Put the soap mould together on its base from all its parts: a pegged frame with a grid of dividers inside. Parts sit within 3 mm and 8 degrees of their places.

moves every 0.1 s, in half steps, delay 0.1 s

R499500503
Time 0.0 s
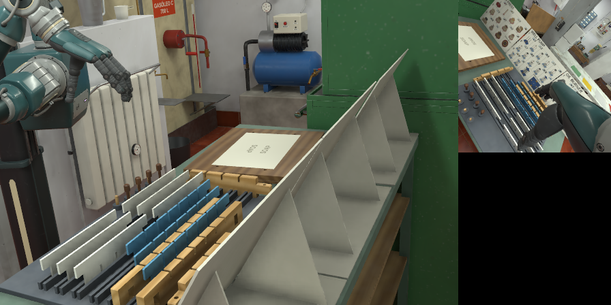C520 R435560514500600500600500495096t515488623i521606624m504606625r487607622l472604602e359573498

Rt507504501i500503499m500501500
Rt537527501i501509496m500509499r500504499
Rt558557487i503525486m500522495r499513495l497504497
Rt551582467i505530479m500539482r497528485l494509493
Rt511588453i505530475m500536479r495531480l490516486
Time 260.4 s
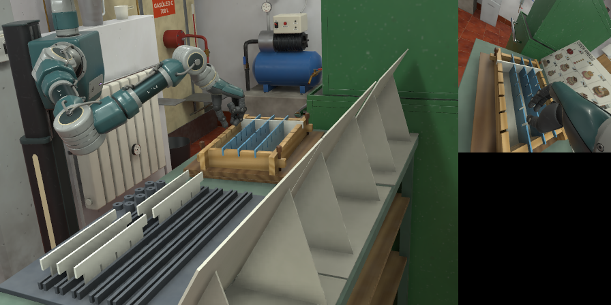C520 R496606607503600504588495547012t515533625i524560626m506560625r490541566l479539559e405588558

R444498409499540503500
R446498408499540503500
R446498410501540502500
R446498410501540502500
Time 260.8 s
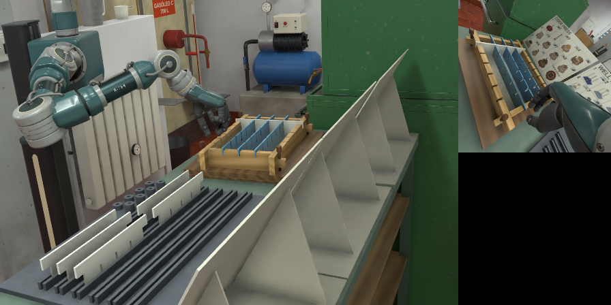C520 R485606588503600503598497521012t515533625i524560626m506560625r490541566l479539559e386578550

R444496409499540503500
R444496409499540503500
R446498410499542503500
R446502410499542503500e440424515
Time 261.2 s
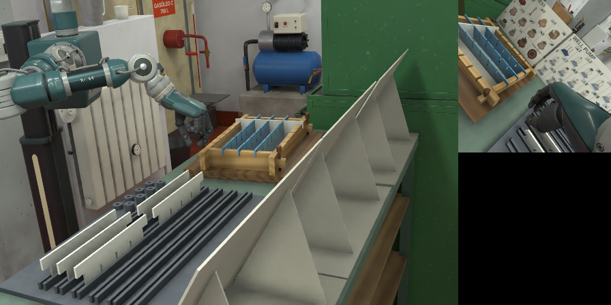C520 R474606569502600503600499492012t515533625i524560626m506560625r490541566l479539559e368560548

R446510408499540503500e451436518
R446520410498538501500e457448518
R457536432498530501500
R475546462498518501500
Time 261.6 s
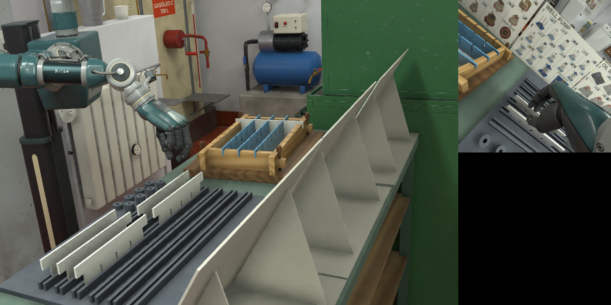C520 R463608550501600502593500464012t515533625i524560626m506560625r490541566l479539559e358546552

R489538487501508502500
hold
hold
R499498503
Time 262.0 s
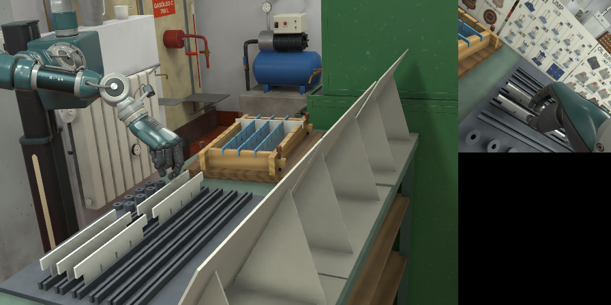C520 R460615544500600503590501456012t515533625i524560626m506560625r490541566l479539559e357545552

hold
Re499510498
Re497518497
R499498503e492526496
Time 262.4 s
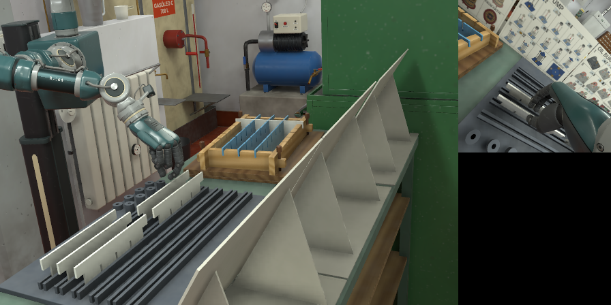C520 R460615544500600503590501456012t515533625i524560626m506560625r490541566l479539559e357546552

Re492528496
Re492528496
hold
hold
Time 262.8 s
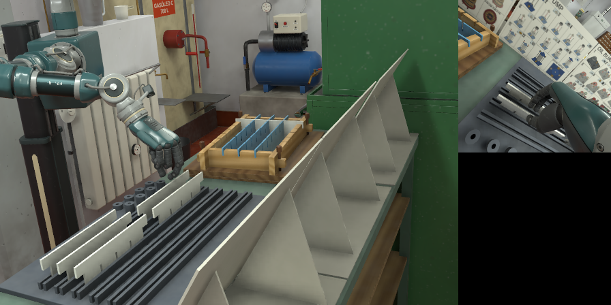C520 R460615544500600502590501457012t515533625i524560626m506560625r490541566l479539559e355551551

hold
hold
R499514503
R499528503497500499500
R501536502
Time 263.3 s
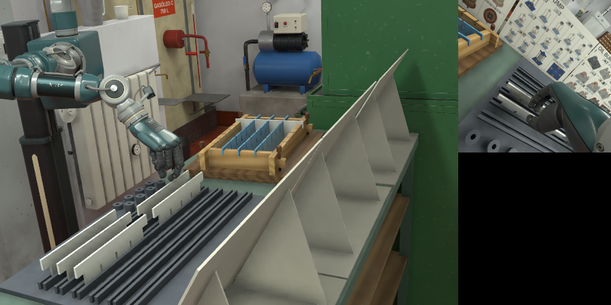C520 R460617544500600502590501457012t515533625i524560626m506560625r490541566l479539559e355552551

R501532502
R501520502
hold
hold
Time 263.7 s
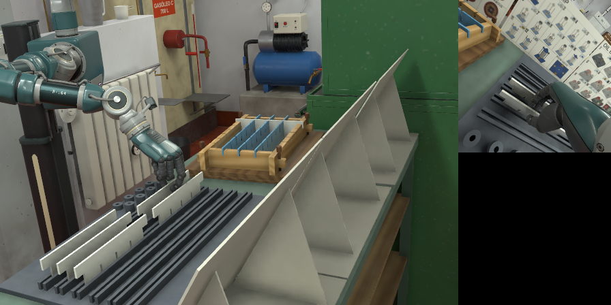C520 R460623544501600502590500457012t515533625i524560626m506560625r490541566l479539559e357553551

Rt500504500i500496500m500497500
Rt500507500i500494500m500495500
Ri500493500m500495500
Rt500506500i500493500m500495500
Rt500502499i500496499m500495500
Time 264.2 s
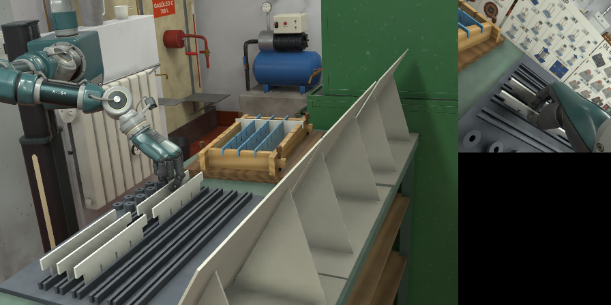C520 R460623544501600502590500457003t515538625i524556626m506556625r490541566l479539559e357553551

Rt500506498i499496498m500499499
Rt501512496i498495497m500497498r500500498l500500498
Rt502520493i498495497m500496497r500500497
Ri499495497l501500497
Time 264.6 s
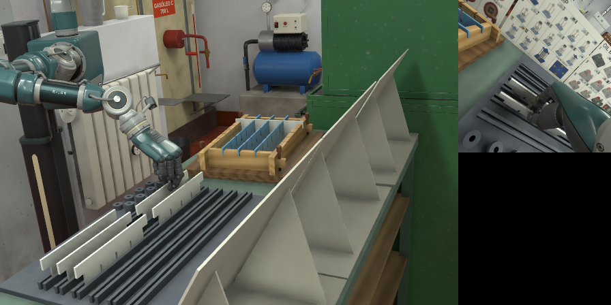C520 R460623544501600502590500457000t515537625i524552626m506553625r490541565l479539559e357553551

R497494503i499495497r500500497
R497472505t502517494i499495497r500500497l501501498
R497440505i498495497l500500498
R497408505i498495497r500500497l500500498
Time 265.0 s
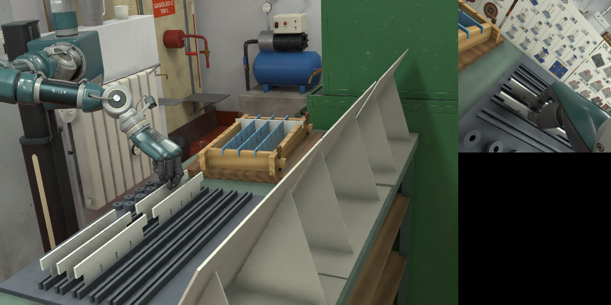C520 R460622544501600502590500457000t515538625i524552626m507553625r490540562l479539556e356552551

R501394510500496500500e492500502
R515404535500484500500i499497498m499494497r500501497l500501498e507518496
R532426561502472499500e524528490
R544456578502464499500
